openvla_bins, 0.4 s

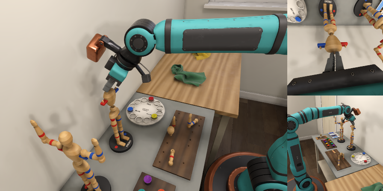R -128 -29 610, -55 58 59, -15 63 -76, 5. Camera 679, -7 -77 -63

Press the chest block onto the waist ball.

128 128 128 128 128 128 0
